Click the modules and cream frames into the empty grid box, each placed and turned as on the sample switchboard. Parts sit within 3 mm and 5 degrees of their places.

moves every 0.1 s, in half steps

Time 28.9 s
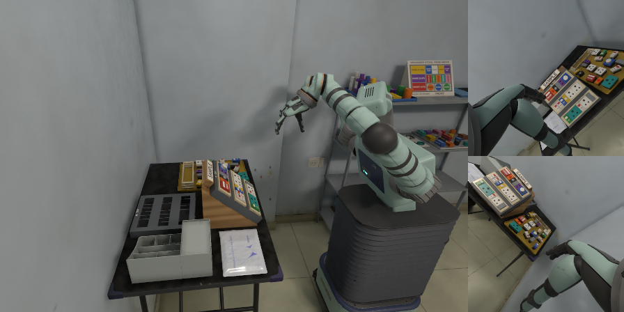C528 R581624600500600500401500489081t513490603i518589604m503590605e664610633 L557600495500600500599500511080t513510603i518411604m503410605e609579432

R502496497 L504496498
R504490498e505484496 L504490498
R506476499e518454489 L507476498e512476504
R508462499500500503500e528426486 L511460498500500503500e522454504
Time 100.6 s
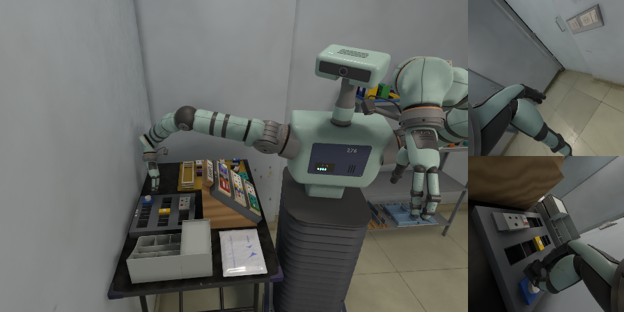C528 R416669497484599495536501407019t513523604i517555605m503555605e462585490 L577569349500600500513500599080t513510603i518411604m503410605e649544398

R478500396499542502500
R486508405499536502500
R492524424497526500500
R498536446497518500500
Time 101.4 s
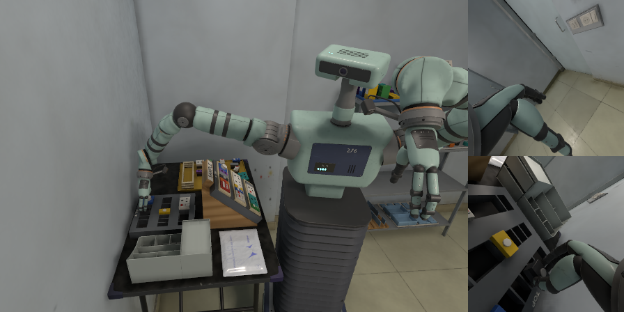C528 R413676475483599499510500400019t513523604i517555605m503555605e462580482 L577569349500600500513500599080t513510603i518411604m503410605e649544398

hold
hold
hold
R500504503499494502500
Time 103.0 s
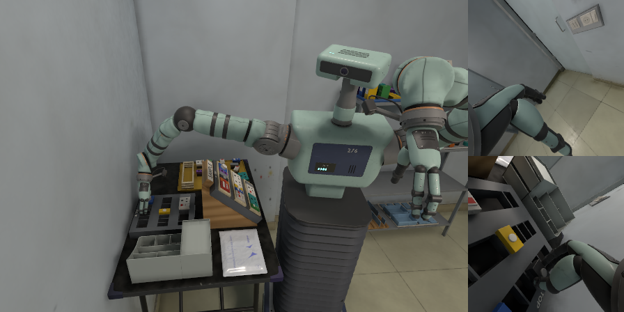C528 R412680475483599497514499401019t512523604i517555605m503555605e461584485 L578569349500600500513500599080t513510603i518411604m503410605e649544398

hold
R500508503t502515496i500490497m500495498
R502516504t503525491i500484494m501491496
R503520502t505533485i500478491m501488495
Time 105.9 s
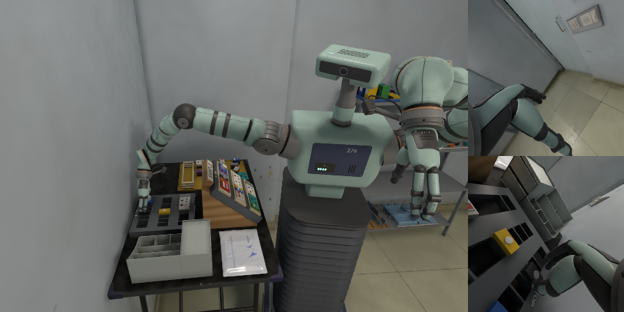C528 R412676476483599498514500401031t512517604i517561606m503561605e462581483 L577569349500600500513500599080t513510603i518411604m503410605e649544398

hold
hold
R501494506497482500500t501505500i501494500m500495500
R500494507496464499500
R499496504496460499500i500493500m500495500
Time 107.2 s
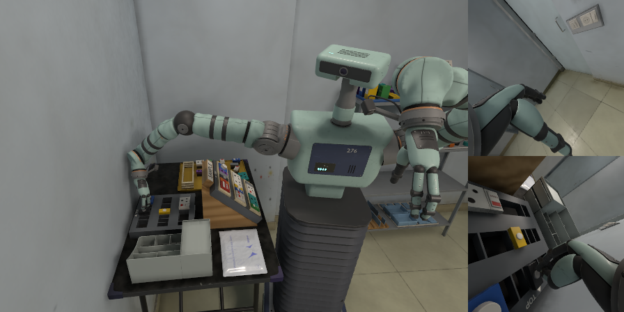C528 R412676476486599491543498410000t514545597i521539601m504545601e461589487 L577569349500600500513500599080t513510603i518411604m503410605e649544398

R502496501500504500500t499479508i499515505m499508504
R502496501503518500500t498476509
R503496500506534499500
R504496498505550496500
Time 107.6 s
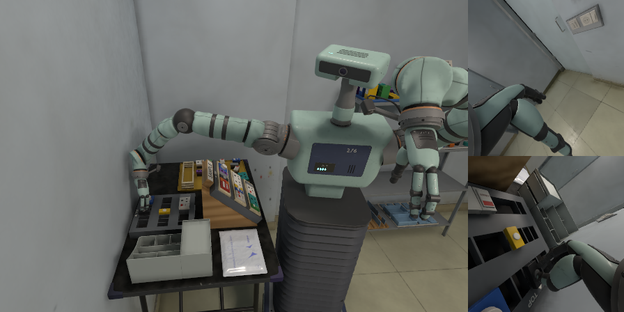C528 R412677476485599495530499405011t512529603i520552605m503552605e461585485 L577569349500600500513500599080t513510603i518411604m503410605e649544398

R503494500502562494500t500496501i497502500
R501494498499570494500i498500500
R501496498499574494500
R500498500499576494500
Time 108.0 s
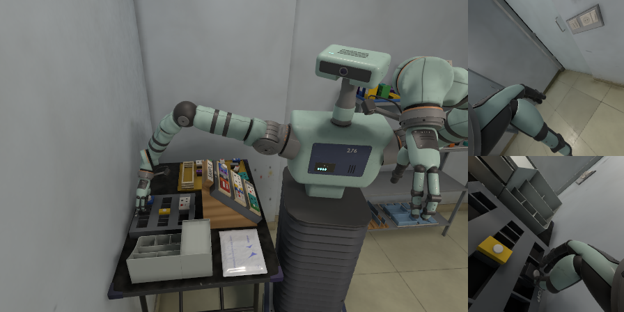C528 R412676476489599502479500402016t512525604i518554605m503553605e463578481 L577569349500600500513500599080t513510603i518411604m503410605e649544398

R500496500498578493500
R501494498496578495500
R501496498495576496500
R500496500495576496500
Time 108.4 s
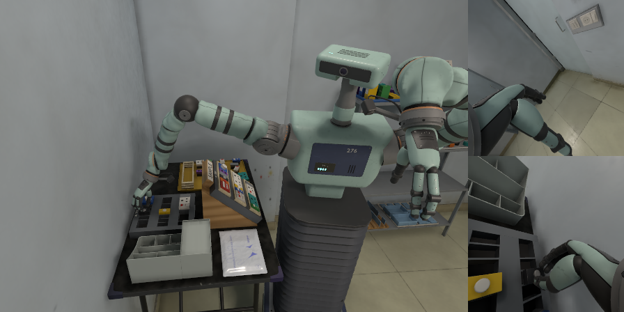C528 R412676475496600504428500431016t512525604i518553605m503553605e465571477 L577569349500600500513500599080t513510603i518411604m503410605e649544398

R500496500495574496500
R500496500494570498500
R502496501494562498500
R502494501496546499500
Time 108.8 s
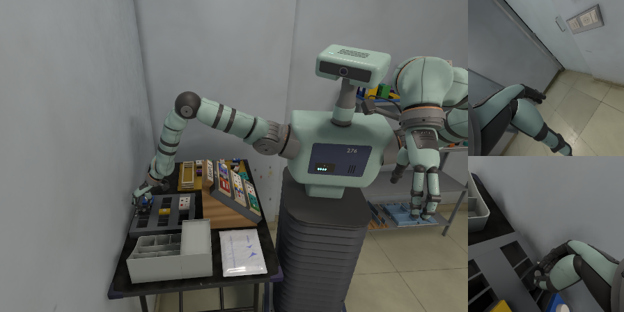C528 R412677475500600501403500476016t512525604i518553605m503553605e466568474 L577569349500600500513500599080t513510603i518411604m503410605e649544398

R502496501497530500500
R500496503500514500500
R500496503500504500500
hold
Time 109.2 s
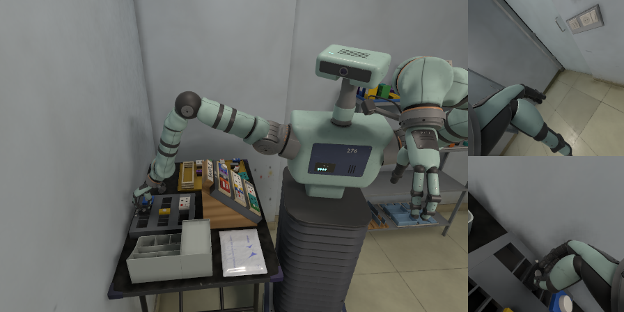C528 R412677475501600500401501490016t512525604i518553605m503553605e467567472 L577569349500600500513500599080t513510603i518411604m503410605e649544398

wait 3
R502494501
R500494503
hold
hold
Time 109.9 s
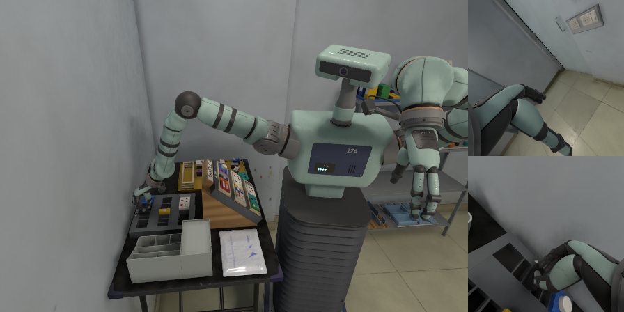C528 R412676475500600500401500490016t512525604i518553605m503553605e467567472 L577569349500600500513500599080t513510603i518411604m503410605e649544398

R502510501500500503500
R502524501499500504500
R500520503
R502516504t500501500
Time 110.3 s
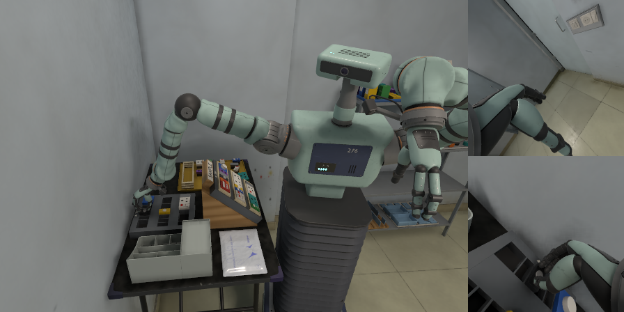C528 R412679475498600500401498490016t512525604i518553605m503553605e465570473 L578569349500600500513500599080t513510603i518411604m503410605e649544398

R502522504500500500500
R501526506m500501501
R501528506i500501500
R499530504
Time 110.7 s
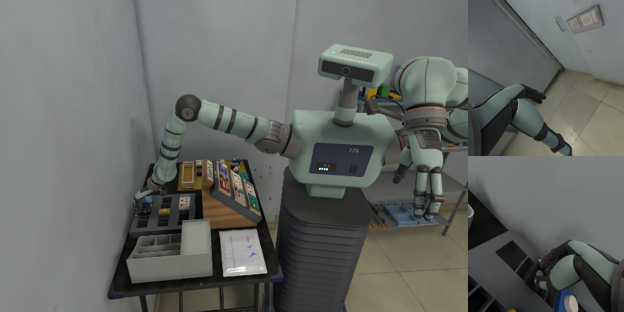C528 R412680475497600500401497490015t512526604i518554605m503554605e465571474 L578569349499600500513500599080t513510603i518411604m503410605e649544398

hold
Ri500499500
R498514503t501507499i499494499m500496499
R498504503t502515496i499489497m501494498
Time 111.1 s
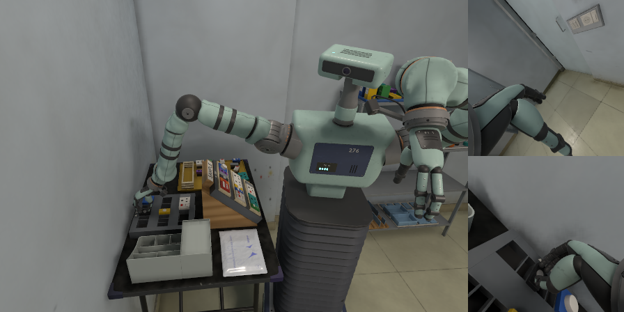C528 R412680475498600500401498490015t512526604i518554605m503554605e465571474 L579569349499600500513500599080t513510603i518411604m503410605e649544398

R499496504t503520493i499485495m501492497 L492496504
R499492504t501496501i500504501m500502501
Rt500491502i501508502
Rt499490503i501510503m499506502
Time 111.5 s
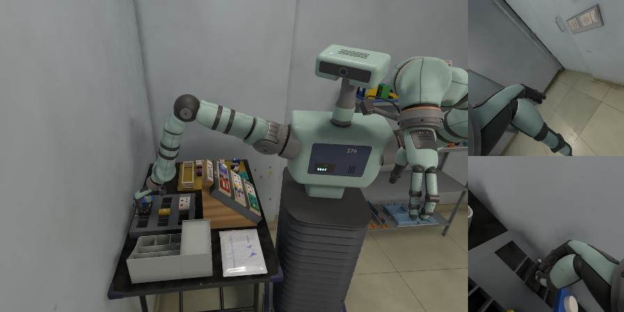C528 R411680475498600500401498490009t513529603i517550605m504551605e465570473 L577569349500600500513500599080t513510603i518411604m503410605e649544398

Rt499494502i500504501m500503501
R502494501t500499500i500501500m500501500
R502492504t500500499i500501500m500501500
R506474522500506497500t500495499i500507500m500507500
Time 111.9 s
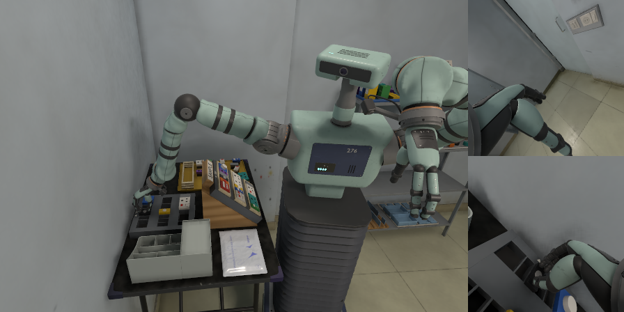C528 R412679475498600500401498490018t513524605i518554605m503554605e466570473 L577569350500600500513500599080t513510603i518411604m503410605e649544398

R514458545498514496500t500488500i500512500m500513500
R525454571497520498500t500484500i500516500m500517500
R533456590498526499500t500486500i500513500m500514500
R538464603497532500500
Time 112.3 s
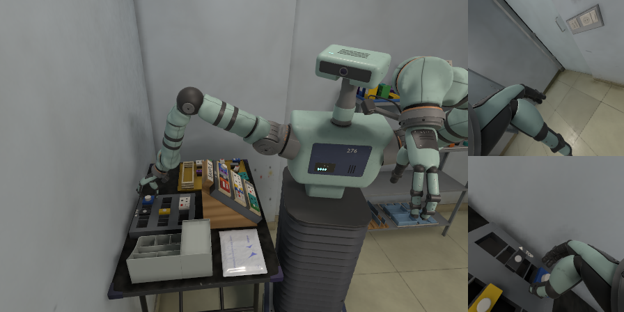C528 R416670489500600498400500504047t513510605i518570606m503570606e469563472 L577569350500600500513500599080t513510603i518411604m503410605e649544398

R542472611497536500500
R548478613497538500500
R552480614497538500500
R556482612496538502500
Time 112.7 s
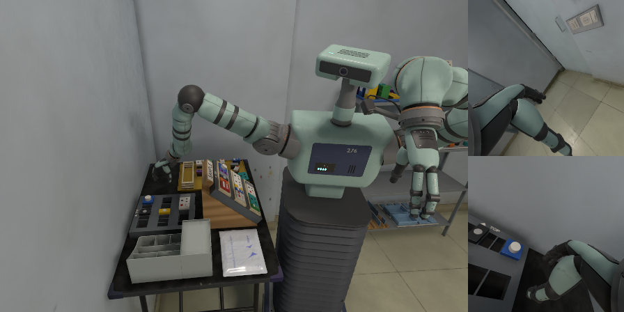C528 R426666513499600495405500532055t513506604i518573606m503573606e469563474 L577569350500600500513500599080t513510603i518411604m503410605e649544398

R557486610496538502500
R561490608497538500500
R565492606499538502500
R569496604498540503500
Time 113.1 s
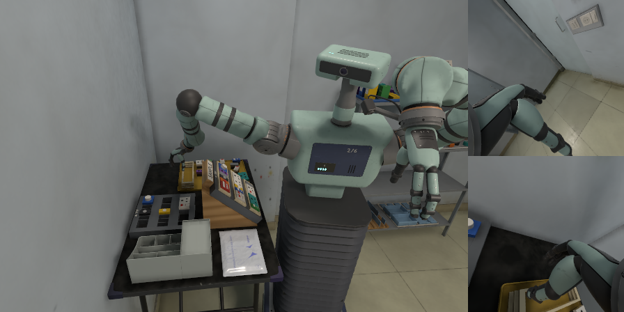C528 R439664537495600493418500558055t513506604i518573606m503573606e466568479 L577569350500600500513500599080t513510603i518411604m503410605e649544398

R573500602498540503500
R576502599498540503500
R578504596498540503500
R583510592499540502500
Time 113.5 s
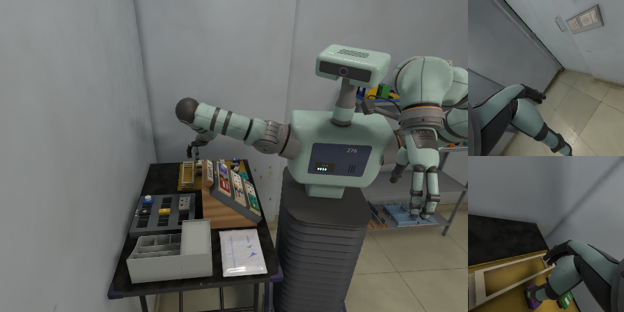C528 R455664559491599492440501580055t513506604i518573606m503573606e463579488 L577569350500600500513500599080t513510603i518411604m503410605e649544398

R586514589500540503500
R588518586499540504500
R589520581499538504500
R587526575500536503500
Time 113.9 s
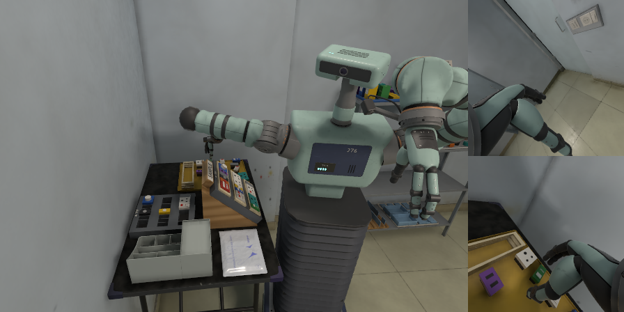C528 R474669578486599494466501594055t513506604i518573606m503573606e464591502 L577569350500600500513500599080t513510603i518411604m503410605e649544398

R579532564500532503500
R563542549500526503500
R545550533500518503500
R525544516502510501500
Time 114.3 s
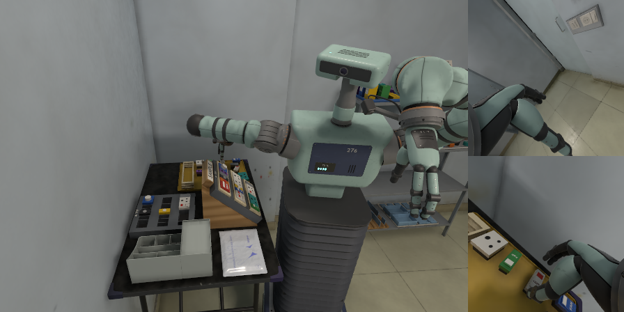C528 R486676588483599497484501599055t513506604i518573606m503573606e468602513 L577569350500600500513500599080t513510603i518411604m503410605e649544398

R509534504
R500526500
R500518500
hold
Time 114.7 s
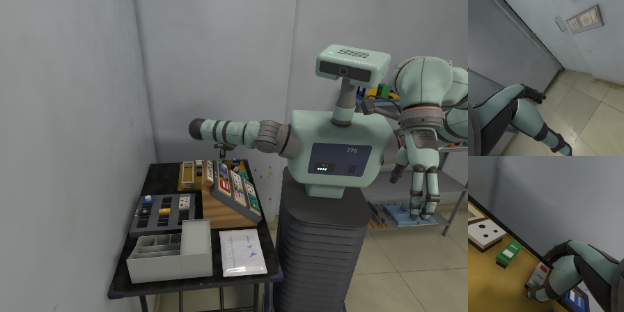C528 R488684590483598498487500599055t513506604i518573606m503573606e469606514 L577569350500600500513500599080t513510603i518411604m503410605e649544398

R502500501
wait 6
R502498501
R502500501
hold
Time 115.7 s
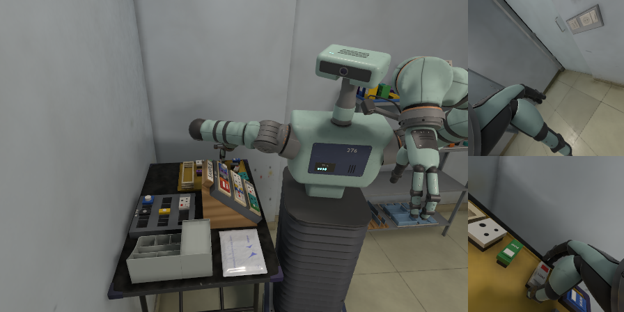C528 R488685590483599498487500599055t513506604i518573606m503573606e469607514 L577569350500600500513500599080t513510603i518411604m503410605e649544398

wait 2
R503498500t500506500i500497500m500495500
hold
Ri500497500m500495500
Rt500505500i500496500m500495500
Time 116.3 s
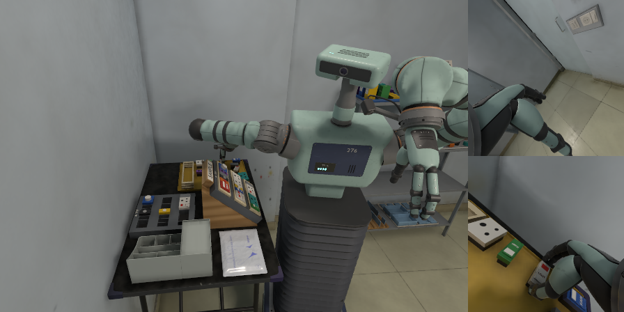C528 R488685589483599498487500599047t513510604i518570606m503569606e469607514 L577569350500600500513500599080t513510603i518411604m503410605e649544398

Rt500504500i500496500m500495500
R502498501t500504500i500496500m500494500
Rt500499500i500495500m500500499
Rt500504499i500497499m500498499
Rt501513498i500493499m500496499
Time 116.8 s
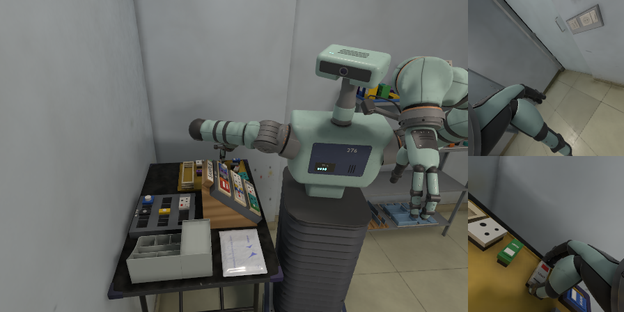C528 R488685589483599498487500599043t513511605i518566606m503566605e469607514 L577569350500600500513500599080t513510603i518411604m503410605e649544398

R502496501t501522496i500489498m500493499
R502486501t502523496i500487498m500492499
R502474501t501523495i499485497m500491498
R502466501
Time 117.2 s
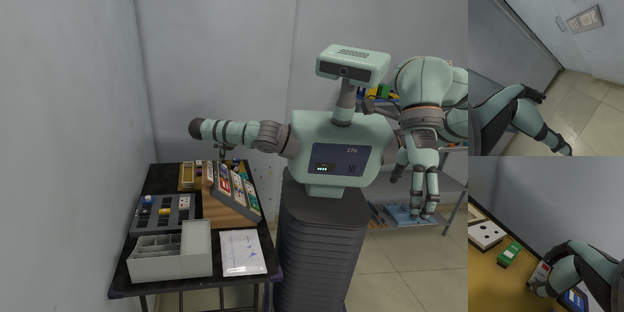C528 R488682589483598498487500599040t513513604i518566605m503566606e468605513 L577569350500600500513500599080t513510603i518411604m503410605e649544398

R503462500
R490448490500494500500t502522495
R478432476500488500500
R464426461500480500500
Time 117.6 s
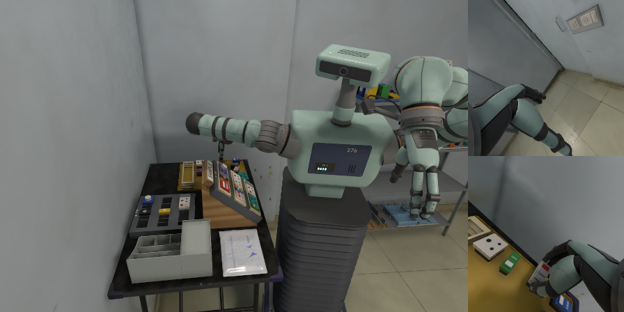C528 R485671587483599498482499598040t513513604i517566605m503566605e466597509 L577569350500600500513500599080t513510603i518411604m503410605e649544398

R453428445497472500500
R443434433497466500500
R440442423499462502500
R439450417500462500500
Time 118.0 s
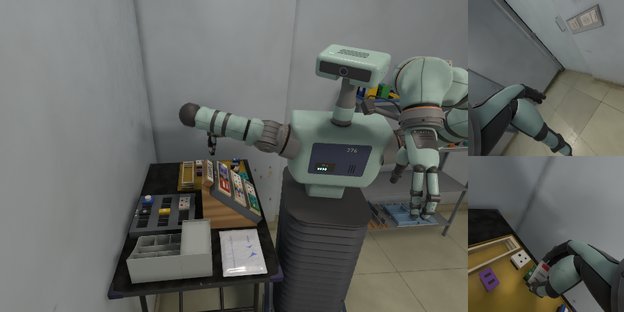C528 R474657572484598493460499591040t513513604i517566605m503566605e463584497 L577569350500600500513500599080t513510603i518411604m503410605e649544398

R439458412498460499500
R442466407497460500500
R443472405497460500500
R446480402497460500500
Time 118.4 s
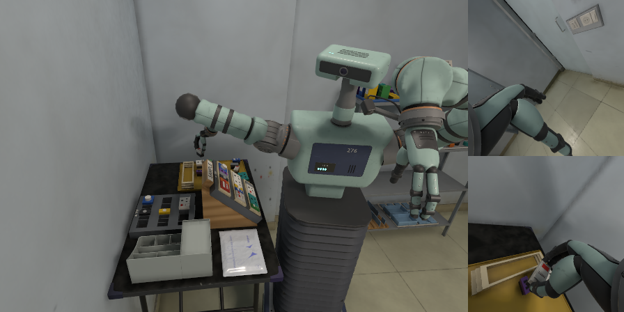C528 R461650551487599489435500576039t513513604i517566605m503566605e465571481 L577569350500600500513500599080t513510603i518411604m503410605e649544398

R448488399497460500500
R451494396499460502500e528448449
R455502394499462502500
R459508395497462500500t500522495m501491498
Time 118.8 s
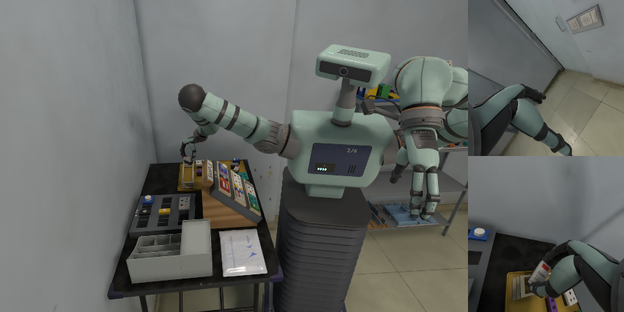C528 R450649528490599486416499554039t513513604i517566605m503566605e471560470 L577569349500600500513500599080t513510603i518411604m503410605e649544398

R462514394498462499500
R463520392498464499500
R465526394497466500500
R469530394499466502500
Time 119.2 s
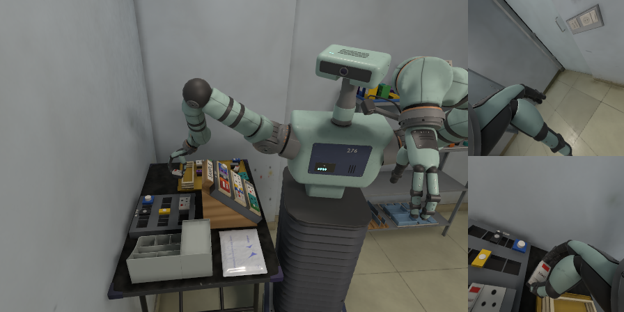C528 R442654504495599484404500529039t512514604i517565605m503566605e475555464 L577569350500600500513500599080t513510603i518411604m503410605e649544398

R472534397499466502500
R473538395497468500500
R477540398497470500500
R481542406499472502500
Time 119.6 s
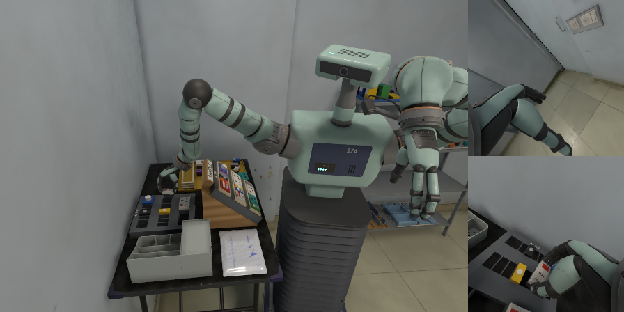C528 R436663481499599483400500505039t512514604i517565605m503566605e475555462 L577569350500600500513500599080t513510603i518411604m503410605e649544398

R484540418500476500500
R488536436498482499500
R493530455497488500500
R498516476499492502500
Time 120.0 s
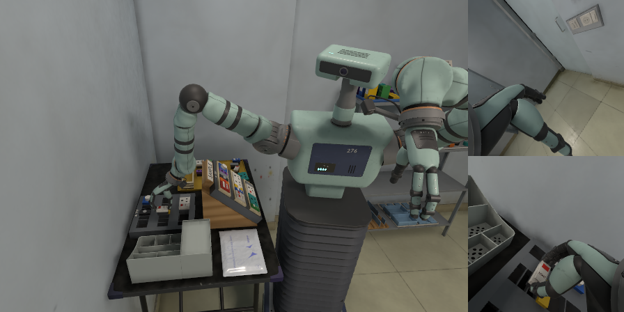C528 R433672466502598483400500491039t512514604i517565605m503566605e472560464 L577569349500600500513500599080t513510603i518411604m503410605e649544398

hold
hold
hold
hold
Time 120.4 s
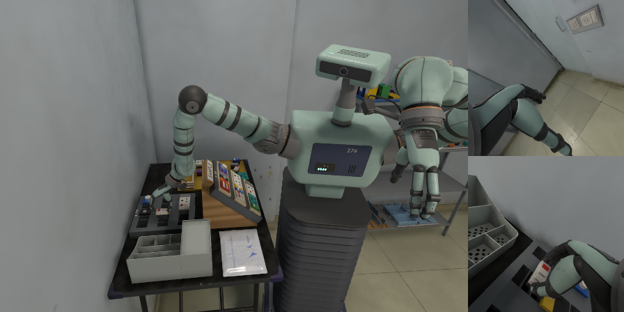C528 R433673465502598483401500489039t512514604i517565605m503566605e471561464 L577569350500600500513500599080t513510603i518411604m503410605e649544398

Rt502522495
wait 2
R503506502
R503516502499500502500
R503518502
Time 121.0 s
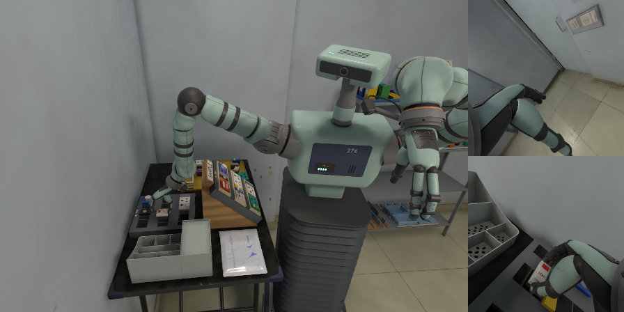C528 R433675465501598482401499490039t512513604i517565605m503566605e470562466 L577569350500600500513500599080t513510603i518411604m503410605e649544398

R503516500
R502512501
R502506501
R504502501
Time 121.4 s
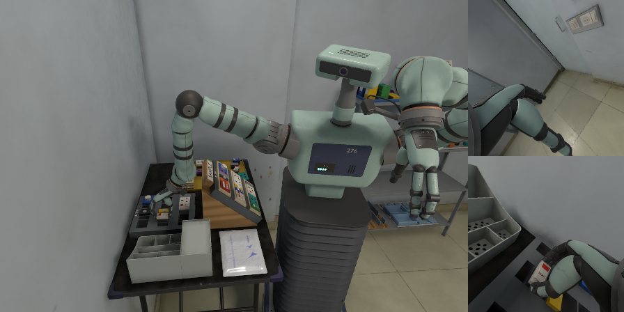C528 R433678465501598482401499489039t512513604i517565605m503566605e468565468 L577569350500600500513500599080t513510603i518411604m503410605e649544398

R506500499
R500500503
R497500508
R499502504
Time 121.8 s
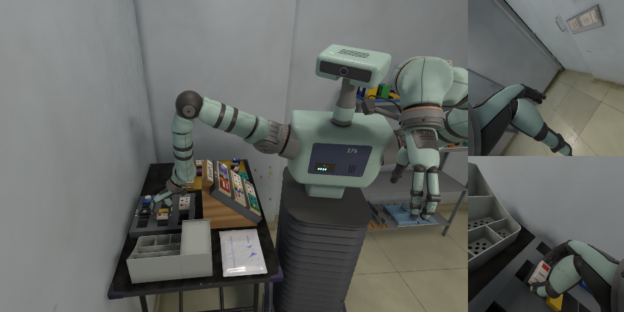C528 R433679465501598482401499489039t513513604i517565605m503565605e468566468 L577569350500600500513500599080t513510603i518411604m503410605e649544398

R503504500
R503504500
hold
hold
R503510502t503527493i500483497m500490497
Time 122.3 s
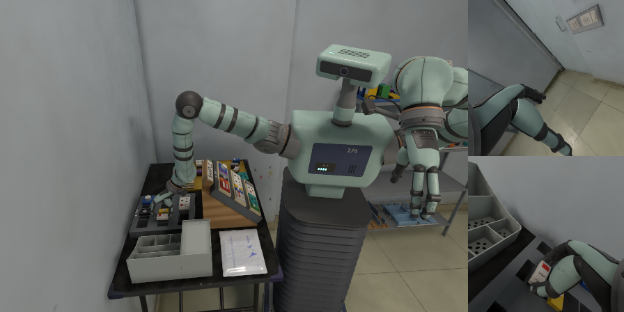C528 R433679465501598482401499490039t513513604i517565605m503565605e468566469 L577569350500600500513500599080t513510603i518411604m503410605e649544398

R503516502t504534489i500478495m500487496
R502518501t503535488
R502516501i499477494
R503520502m500487497
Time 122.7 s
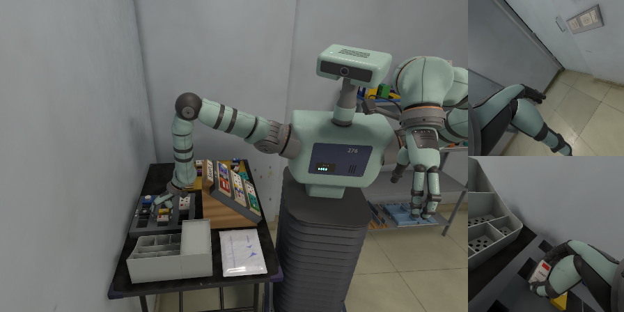C528 R433681465501598482401499489039t513514604i518565605m503565605e466568470 L578569350500600500513500599080t513510603i518411604m503410605e649544398

R502524501
R502524501
hold
R502508504
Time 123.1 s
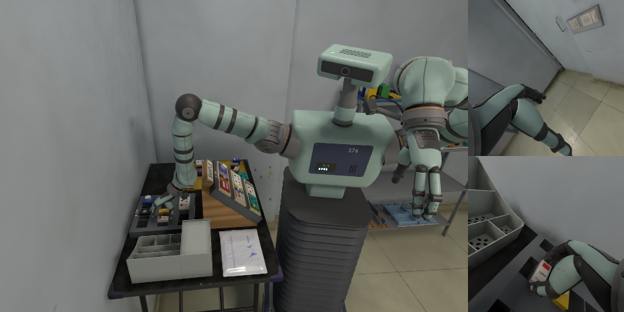C528 R433683465500598482401498489039t513514604i518565605m503565604e466570471 L578569350500600500513500599080t513510603i518411604m503410605e649544398

R502498504
R502498501
R502498501
hold
